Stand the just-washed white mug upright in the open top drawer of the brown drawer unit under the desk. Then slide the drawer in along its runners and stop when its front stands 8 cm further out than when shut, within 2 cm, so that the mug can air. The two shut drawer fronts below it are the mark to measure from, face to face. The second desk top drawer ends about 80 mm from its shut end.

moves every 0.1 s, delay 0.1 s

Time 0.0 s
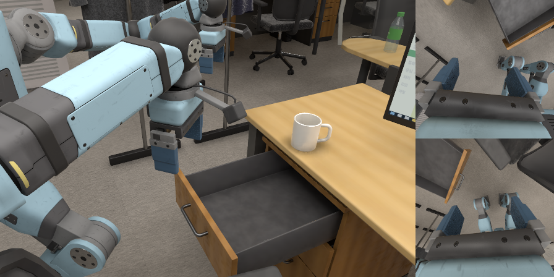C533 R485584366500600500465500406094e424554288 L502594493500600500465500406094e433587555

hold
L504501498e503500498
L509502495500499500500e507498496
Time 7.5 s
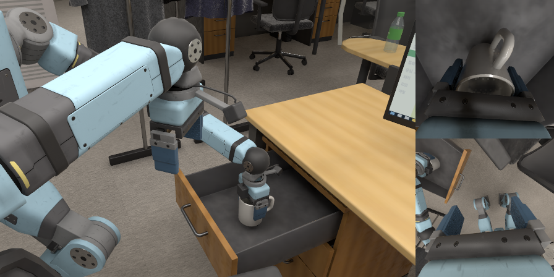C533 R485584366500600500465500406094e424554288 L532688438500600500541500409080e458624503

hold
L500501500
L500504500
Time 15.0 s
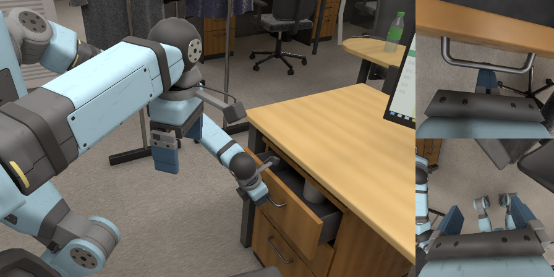C533 R485584366500600500465500406094e424554288 L539686442539591518542500409000e458620508

L475488487500500500540
L472479487500500500530
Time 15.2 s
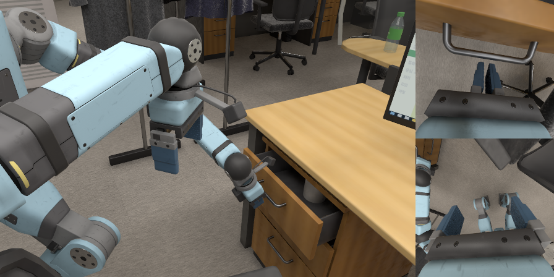C533 R485584366500600500465500406094e424554288 L533684439539591518542500409014e458620510

L472472487500500501540
L477469489500500501540
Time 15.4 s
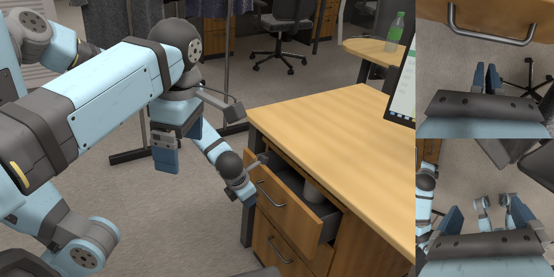C533 R485584366500600500465500406094e424554288 L527678436539590518542500409024e457619512

L482470492500500500540
L488477494500500500540
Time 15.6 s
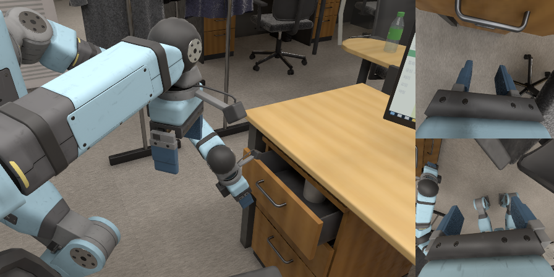C533 R485584366500600500465500406094e424554288 L523673434538591517542500409053e457618513

L494486496
L498494499
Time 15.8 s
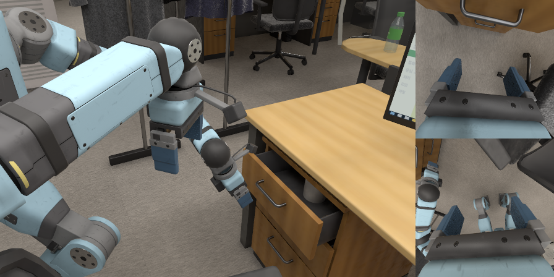C533 R485584366500600500465500406094e424554288 L520667433539591517541500409093e457617514

hold
L500500500
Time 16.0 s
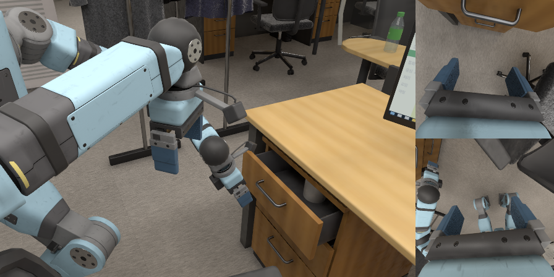C533 R485584366500600500465500406094e424554288 L520666432539591517541500409093e457617514

hold
hold
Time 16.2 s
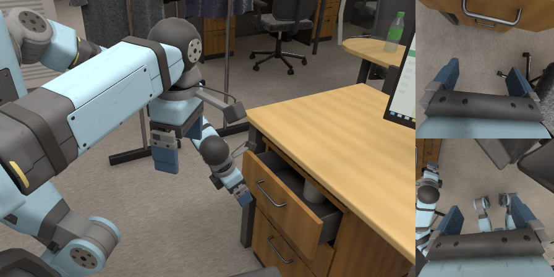C533 R485584366500600500465500406094e424554288 L520666432538591517541500409093e457617514

hold
hold
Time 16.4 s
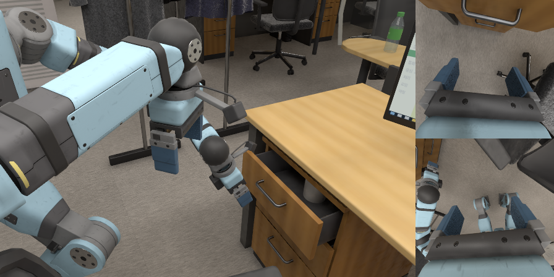C533 R485584366500600500465500406094e424554288 L520666432538591517542500409093e457617514

hold
hold
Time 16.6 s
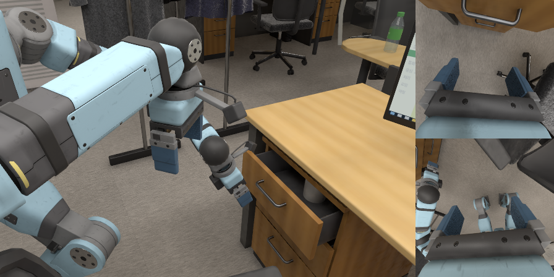C533 R485584366500600500465500406094e424554288 L520666432538591517542500409093e457617514

hold
hold
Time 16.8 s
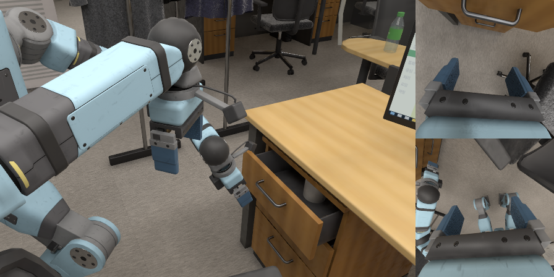C533 R485584366500600500465500406094e424554288 L520666432538591517542500409093e457617514

done
